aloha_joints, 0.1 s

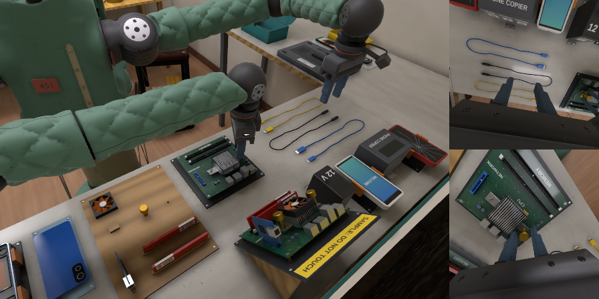R joints 98 -13 -89 89 -82 89 -150, 523 417 60, -1 0 -100, -95 31 0, 27. L joints 51 100 -36 111 101 -102 28, 519 690 169, 0 0 -100, 22 -98 0, 44. Torso joints 511. Camera 975 165 583, -64 29 -71, 39 92 3
[0.899, 1.742, -0.630, 1.944, 1.770, -1.782, 0.496, 0.40, 1.712, -0.224, -1.559, 1.557, -1.435, 1.551, -2.622, 0.25, 0.511]

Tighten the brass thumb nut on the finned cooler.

[0.899, 1.742, -0.630, 1.944, 1.770, -1.782, 0.496, 0.40, 1.713, -0.223, -1.558, 1.560, -1.440, 1.551, -2.656, 0.11, 0.511]
